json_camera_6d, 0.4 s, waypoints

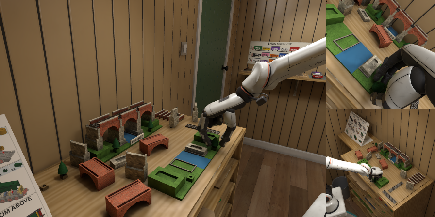R 198 124 790, -1 94 35, -96 -11 27, 28, tips 21 40 177, 34 89 178, 9 90 178, -14 61 80, -31 59 73. Base. Camera 417, 2 -95 -32
{"arm": {"position": [0.198, 0.124, 0.790], "rotation": [-0.289, 0.329, -0.899, -0.957, -0.113, 0.266], "gripper": 0.028, "thumb": [0.021, 0.040, 0.177], "index": [0.034, 0.089, 0.178], "middle": [0.009, 0.090, 0.178], "ring": [-0.014, 0.061, 0.080], "little": [-0.031, 0.059, 0.073]}, "base": [0.000, 0.000, 0.000]}

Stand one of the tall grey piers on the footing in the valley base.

{"arm": {"position": [0.198, 0.124, 0.790], "rotation": [-0.289, 0.329, -0.899, -0.957, -0.113, 0.266], "gripper": 0.036, "thumb": [0.021, 0.038, 0.177], "index": [0.034, 0.095, 0.178], "middle": [0.009, 0.095, 0.178], "ring": [-0.014, 0.056, 0.090], "little": [-0.030, 0.056, 0.081]}, "base": [0.000, 0.000, 0.000]}
